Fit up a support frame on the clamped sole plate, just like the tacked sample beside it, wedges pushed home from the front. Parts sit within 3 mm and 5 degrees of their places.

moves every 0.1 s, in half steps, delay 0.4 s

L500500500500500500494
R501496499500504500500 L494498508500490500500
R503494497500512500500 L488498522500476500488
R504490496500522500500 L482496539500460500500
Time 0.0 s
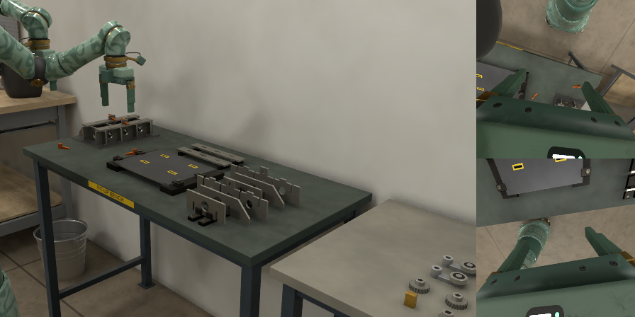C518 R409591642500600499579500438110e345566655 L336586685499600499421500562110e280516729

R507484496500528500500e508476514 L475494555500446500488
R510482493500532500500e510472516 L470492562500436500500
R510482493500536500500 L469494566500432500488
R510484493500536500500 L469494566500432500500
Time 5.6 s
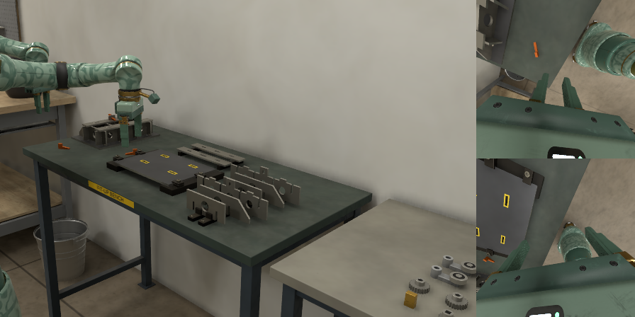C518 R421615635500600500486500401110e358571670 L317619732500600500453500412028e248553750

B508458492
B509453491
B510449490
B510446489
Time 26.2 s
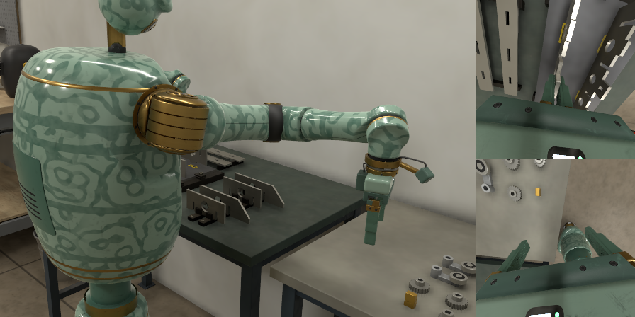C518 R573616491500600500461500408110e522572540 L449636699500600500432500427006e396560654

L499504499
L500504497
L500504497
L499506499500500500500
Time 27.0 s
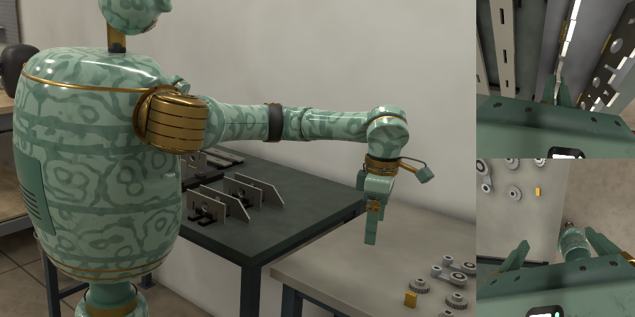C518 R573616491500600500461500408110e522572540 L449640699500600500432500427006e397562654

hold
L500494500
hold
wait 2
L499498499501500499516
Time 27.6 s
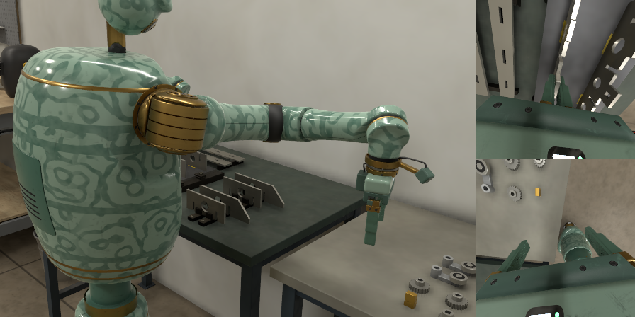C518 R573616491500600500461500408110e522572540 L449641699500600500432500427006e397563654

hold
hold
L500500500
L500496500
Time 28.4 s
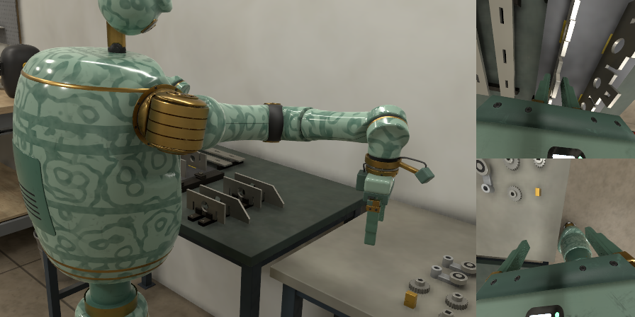C518 R573616491500600500461500408110e522572540 L449641699500600500432500427022e397562654

L519452451500452500500
L525484434500438500500
L527500427500432500500
L528500426497430500500
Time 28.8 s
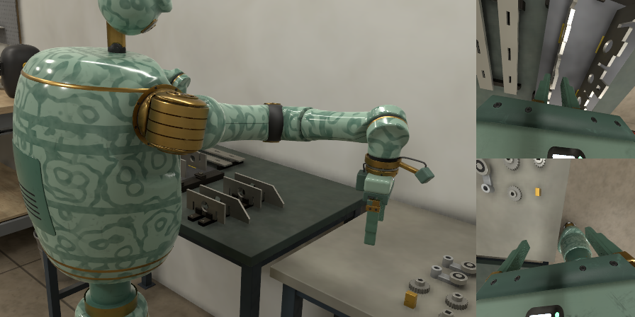C518 R573616491500600500461500408110e522572540 L450632697500600499434499424022e395559654

L528498426497430500500
L528500426500430500503
L530500427500430500500
L528500426499430499500
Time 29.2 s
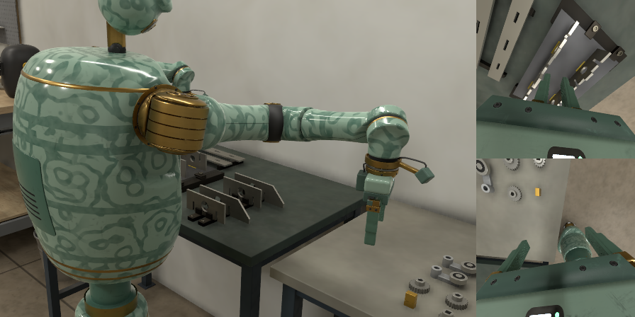C518 R573616491500600500461500408110e522572540 L455626685500600501471500404022e391557653

L527500427499432499500
L527498427499430499500
L528500426497430500500
L530500427497430500500e530504502
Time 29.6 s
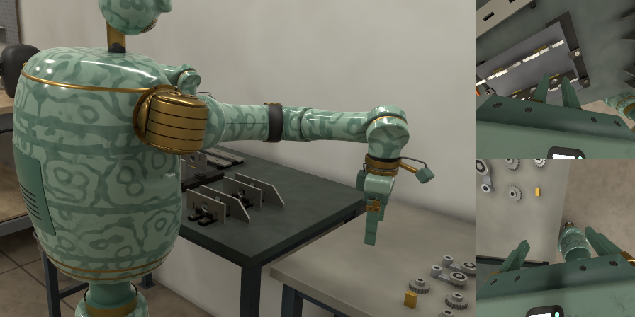C518 R573616491500600500461500408110e522572540 L461626669499600500523501403025e392558653

L528500428500430500500
L528498428500430500500
L528500426499430499500
L527500427499432499500
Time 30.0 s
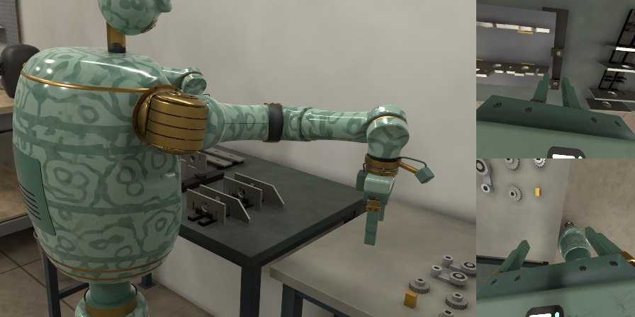C518 R573616491500600500461500408110e522572540 L467626653500600500568500426025e395560654

L527498427500430500500
L528498428500430500503
L530500427499430499500
L528502426497430500500
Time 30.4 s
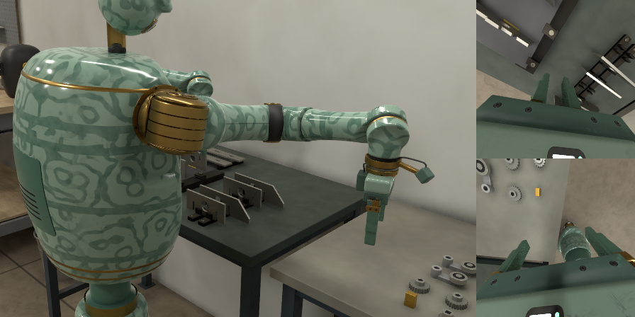C518 R573616491500600500461500408110e522572540 L473626638500600500595500469025e403562654

L527500427497432500500
L527506430500434500500
L524528438500440500500
L521548450499450499500
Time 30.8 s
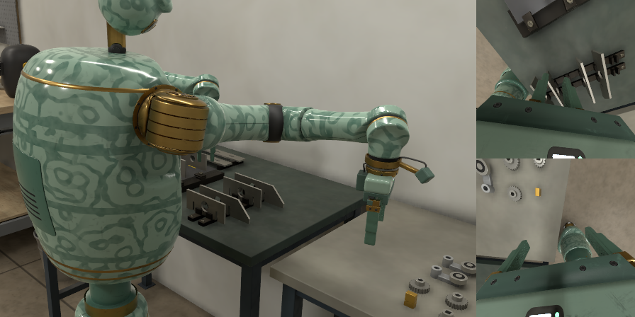C518 R573616491500600500461500408110e522572540 L479626622500600500598500521028e414566652

L511552471499472499500
L503542489500490500500
L499522499500498500500
hold
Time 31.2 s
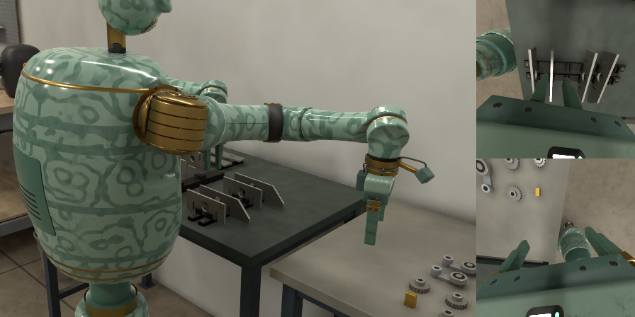C518 R573616491500600500461500408110e522572540 L485629608499600500577500564028e425573648

L499500499
hold
hold
hold
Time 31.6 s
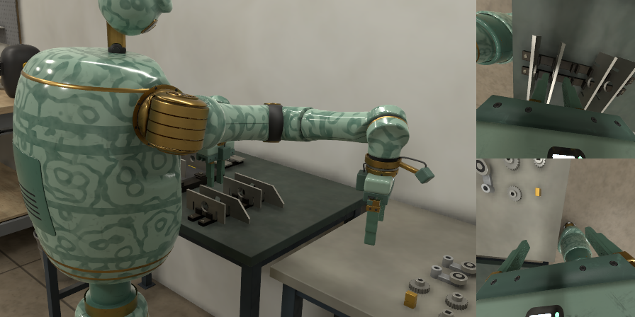C518 R573616491500600500461500408110e522572540 L487637604499600500568501574028e428580646

L499500501
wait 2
L500502500
L501516499
L503530497
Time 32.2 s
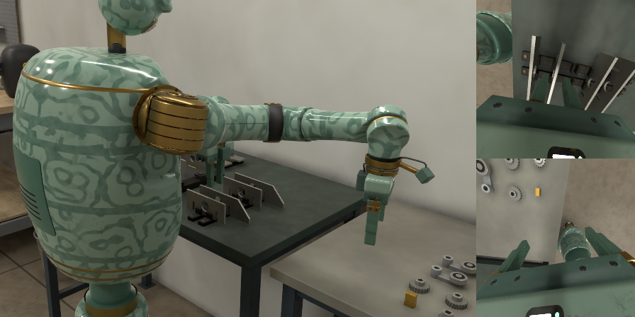C518 R573616491500600500461500408110e522572540 L487638604500600500568500574028e428580646

L503540497
L501544499
L501540499
L499530499
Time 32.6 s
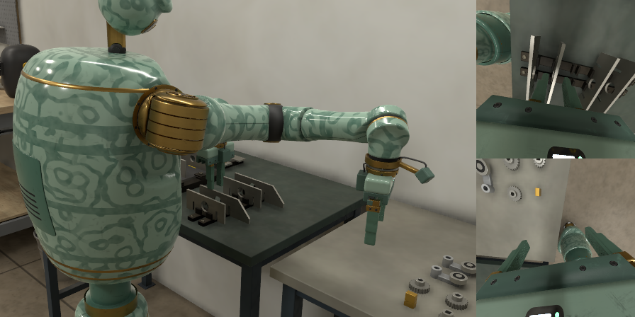C518 R573616491500600500461500408110e522572540 L487640604500600500568501574028e428581645

L499514499
hold
L500500500
L500500500500502500472
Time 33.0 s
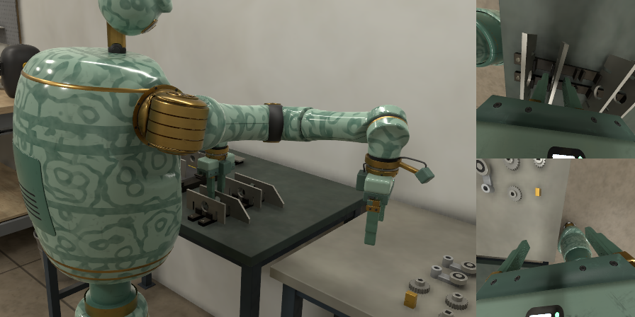C518 R573616491500600500461500408110e522572540 L487649603499600500568501574028e428586643

hold
hold
hold
hold
